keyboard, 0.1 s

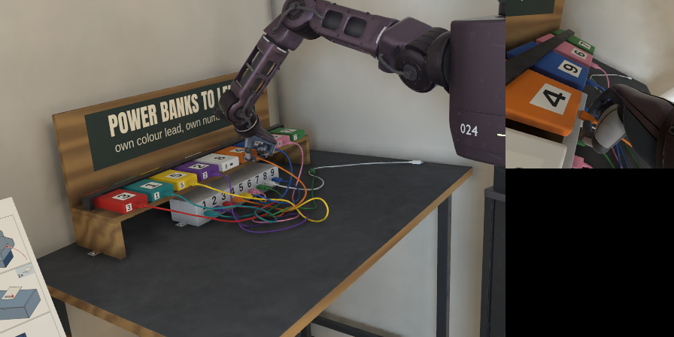R -21 390 1368, -16 97 17, 77 1 64, 1, tips 15 28 90, 16 47 91, 5 38 53, -9 36 47, -18 35 43. Base. Camera 1322, -2 29 96, 100 9 0

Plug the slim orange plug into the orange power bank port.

> w2 i1 x1
